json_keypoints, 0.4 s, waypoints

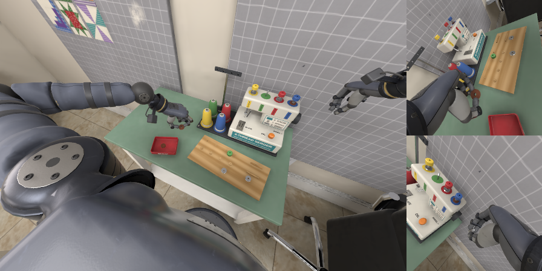R 666 -181 286, -1 0 -100, 91 40 -1, 3, tips 15 37 124, 24 55 125, 6 55 125, -10 43 56, -22 42 51. L 395 328 143, 0 0 -100, -73 69 0, 10, tips 17 -29 107, 18 -63 108, 6 -45 64, -10 -41 58, -22 -41 52. Base. Head 32 54. Camera 112 38 626, 50 30 -81, 52 -85 0
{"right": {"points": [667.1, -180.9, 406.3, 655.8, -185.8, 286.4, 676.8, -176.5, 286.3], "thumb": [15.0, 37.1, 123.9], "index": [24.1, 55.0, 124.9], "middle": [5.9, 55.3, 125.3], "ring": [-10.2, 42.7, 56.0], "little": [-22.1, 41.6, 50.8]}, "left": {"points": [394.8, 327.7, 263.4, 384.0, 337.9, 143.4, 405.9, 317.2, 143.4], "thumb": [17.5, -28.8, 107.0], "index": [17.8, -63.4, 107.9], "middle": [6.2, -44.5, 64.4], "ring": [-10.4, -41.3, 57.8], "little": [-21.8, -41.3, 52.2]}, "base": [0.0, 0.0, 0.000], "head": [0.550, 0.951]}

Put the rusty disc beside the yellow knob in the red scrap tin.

{"right": {"points": [667.0, -181.0, 406.3, 657.2, -185.4, 286.4, 675.5, -177.3, 286.3], "thumb": [15.2, 45.0, 121.3], "index": [23.3, 51.8, 124.3], "middle": [5.8, 51.3, 123.4], "ring": [-10.7, 42.1, 56.6], "little": [-21.5, 41.9, 51.4]}, "left": {"points": [323.6, 393.8, 196.9, 316.7, 401.6, 77.0, 330.0, 386.6, 76.9], "thumb": [17.2, -32.0, 105.4], "index": [18.6, -58.5, 105.8], "middle": [6.2, -44.6, 64.3], "ring": [-10.6, -41.5, 57.7], "little": [-21.2, -40.4, 52.6]}, "head": [0.548, 0.950]}
